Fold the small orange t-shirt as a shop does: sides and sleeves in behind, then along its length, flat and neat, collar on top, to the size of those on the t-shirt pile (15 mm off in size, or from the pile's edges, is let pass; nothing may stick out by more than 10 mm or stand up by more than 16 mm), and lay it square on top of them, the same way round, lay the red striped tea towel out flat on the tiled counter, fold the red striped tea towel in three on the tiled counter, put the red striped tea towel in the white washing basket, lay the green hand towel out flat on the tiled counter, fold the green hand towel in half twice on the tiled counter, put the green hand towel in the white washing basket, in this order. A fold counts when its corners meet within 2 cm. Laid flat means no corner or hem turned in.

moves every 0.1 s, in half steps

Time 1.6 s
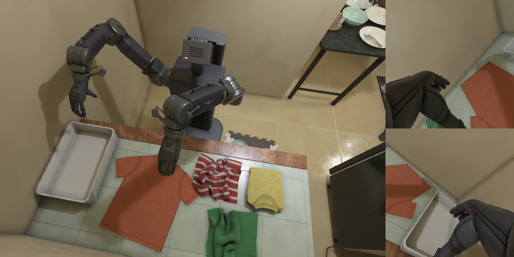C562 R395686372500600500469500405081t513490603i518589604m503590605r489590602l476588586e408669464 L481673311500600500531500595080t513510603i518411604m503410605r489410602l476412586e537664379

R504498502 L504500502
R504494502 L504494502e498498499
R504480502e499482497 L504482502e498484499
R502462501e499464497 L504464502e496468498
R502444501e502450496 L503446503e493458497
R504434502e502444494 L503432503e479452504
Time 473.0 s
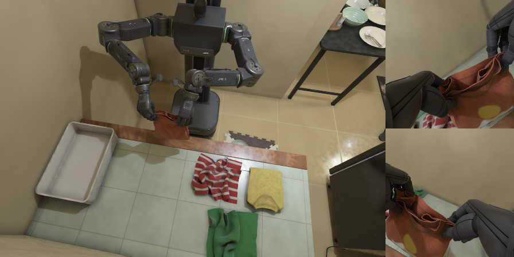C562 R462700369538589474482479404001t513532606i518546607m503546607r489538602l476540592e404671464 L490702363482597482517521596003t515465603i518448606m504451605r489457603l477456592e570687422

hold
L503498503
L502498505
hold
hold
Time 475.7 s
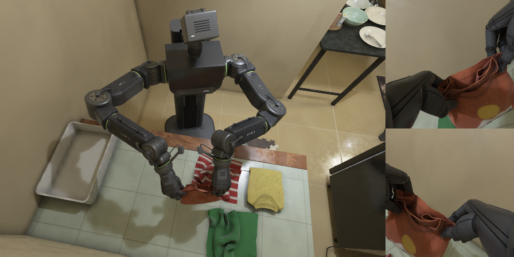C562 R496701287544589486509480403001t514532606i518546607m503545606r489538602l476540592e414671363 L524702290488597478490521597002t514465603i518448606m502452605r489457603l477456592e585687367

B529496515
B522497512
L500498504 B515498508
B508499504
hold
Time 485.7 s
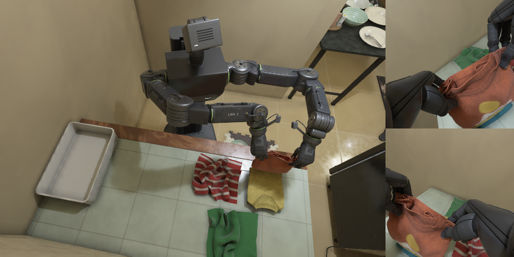C562 R579709329541591489483496402001t513532606i518546607m503546606r489538602l476540592e490660352 L608712323486599499517503599001t515465603i518448607m501455605r489459603l477458592e634691417

R494532499510500498500 L494528498510500498500
R493532495510500498500 L496530494510500498500
R492534492512500498500 L495530491512500498500
R494532489512500497500e494538478 L495530487512500497500
R494530484514500497500e492542477 L494526482512500497500
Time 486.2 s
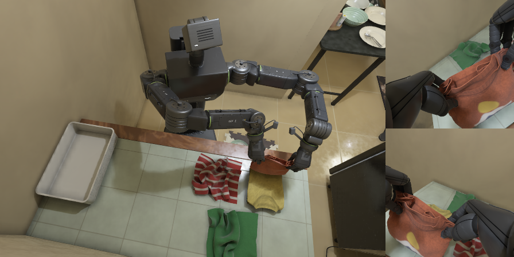C562 R578716327542591496483504402001t513532606i518546607m503546606r489538602l476540592e488666349 L608719322487599507517495598001t515465603i518448607m501455605r489459603l477458592e633691413

R492526477514500497500e492540479 L492522477512500497500
R490522472514500497500 L493518475514500497500
R492518468514500497500 L492514473514500497500
R492516464514500497500 L491512470512500497500
R492514464514500497500 L491512470512500497500
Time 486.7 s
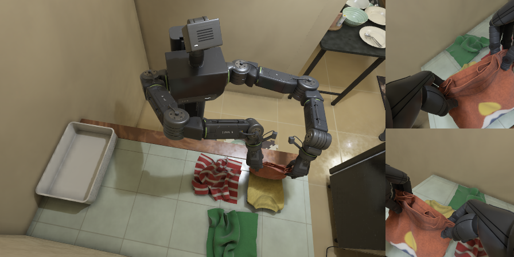C562 R577721321543590506483515403001t513532606i518546607m503545606r489538602l476540592e486672345 L607723316489598517517485597001t515465603i518448607m501455605r489459603l477458592e630691404

R491514466512500497500 L491512470512500497500e478492449
R490514467511500496500 L490514472512500498500e480492456
R491516470510500498500 L492512473510500498500e479488458
R490516472510500498500 L491514475508500497500e479488458
R492516473510500498500 L493514475508500497500e478490460
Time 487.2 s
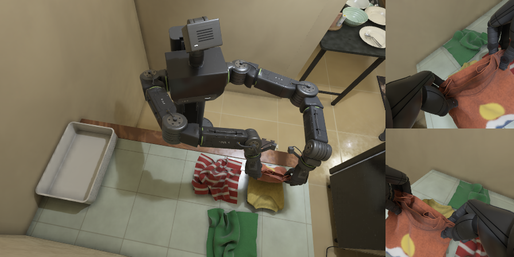C562 R576725314545588514484523404001t513532606i518546607m503545606r489538602l476540592e484677343 L606727310490596525517477596001t515465603i518448607m501455605r489459603l477458592e626689394

R491514475507500499500 L493512475507500499500e478490465
R492512477507500499500 L494512478507500499500e478490465
R493512480507500499500 L493510480505500498500e479490467
R494510482 L494508484505500498500e480490470
R496506489 L494504489
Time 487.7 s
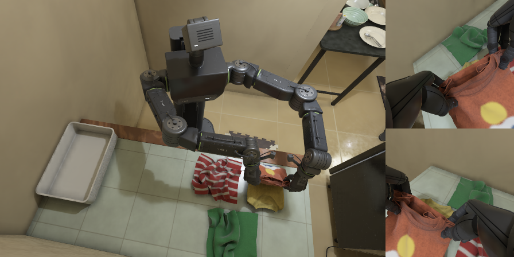C562 R575727309546587519484529406001t513532606i518546607m503545606r489538602l476540592e484681342 L605729305491595530517472594001t515465603i518448607m501455605r489459603l477458592e622687388

R496502494
hold
hold
hold
hold
R497502497503502499500 L497500497503500499500
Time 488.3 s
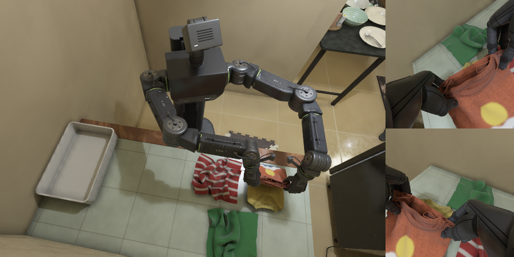C562 R575728308546587519484529406001t513532606i518546607m503545606r489538602l476540592e484681342 L605730304491595531516471594001t515465603i518448607m501455605r489459603l477458592e621687387

R495504491 L497504492
R495508487504500500500 L495506487504500500500e482494477
R494508482504500500500 L496508483e480490476
R494510482505500498500 L494506482503500497500
R495512481 L495508481503498497500
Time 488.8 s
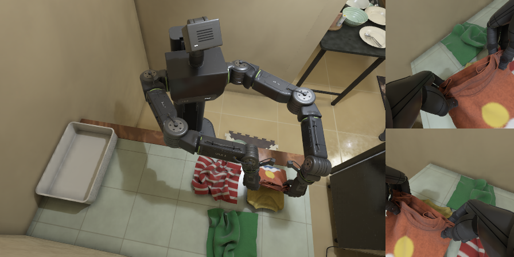C562 R575730305546586522484532407001t513532606i518546607m503545606r489538602l476540592e485683342 L604732301492594533516468593001t515465603i518448607m501455605r489459603l477458592e618685383

R493514480503500497500 L495510481505498498500
R493516480505500498500 L495512481505500498500
R493516480 L493514480505500498500
R495518481504500500500 L493514482505500498500
R494518482504500500500 L494514482505500498500
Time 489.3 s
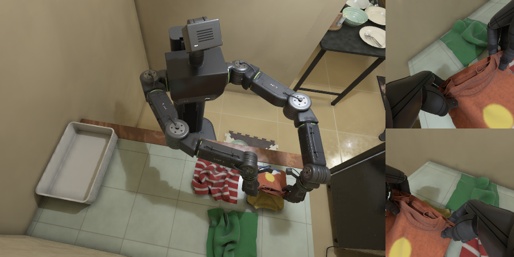C562 R574733300547585524484535408001t513532606i518546607m503545606r489538602l476540592e486687342 L604734297492593537515465592001t515465603i518448607m501455605r489459603l477458592e613686377

R494518482505500498500 L494516482505500498500
R494518484505502498500 L494516484
R492518483505502498500 L494516484504500500500
R493518486 L495516487504500500500
R494518489504500500500 L494516489
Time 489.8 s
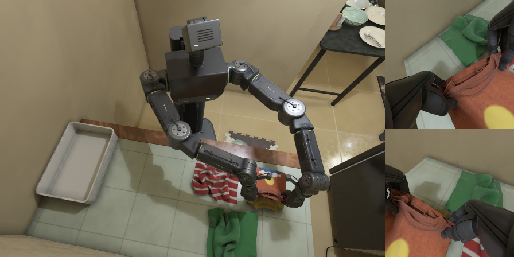C562 R573738296548583528484539409001t513532606i518546607m503545606r489538602l476540592e488691343 L603738293492591540515461591001t515465603i518448607m501455604r489459603l477458592e607689371

R496516489 L495516491503500497500
R495512491503500499500 L496512494503500497500
R495508496
L496502500
hold
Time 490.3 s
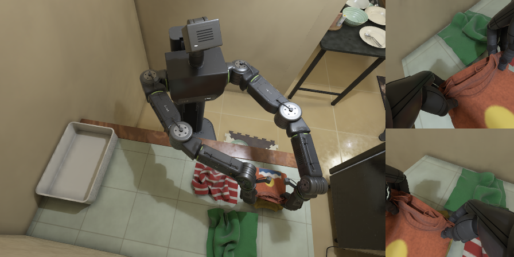C562 R573740294548583529484541410001t513532606i518546607m503545606r489538602l476540592e490693344 L603741291493590542515459590001t515465603i518448607m501455604r489459603l477458592e603690368

hold
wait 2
R494500499 L495500502
R491502496 L492502503
R487504494 L490504502
R487504494 L488504502
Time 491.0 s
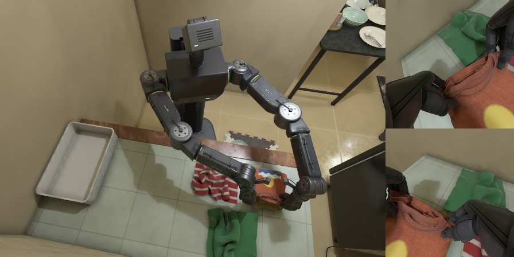C562 R572741293548583529484541410001t513532606i518546607m503545606r489538602l476540592e490693343 L602741291493590542515459590001t515465603i518448607m501455604r489459603l477458592e603691367

R489506495 L490506502
R492506499 L493508501
R496508500 L497508503499500502500
R497510501 L497508503
R497510501 L498506504
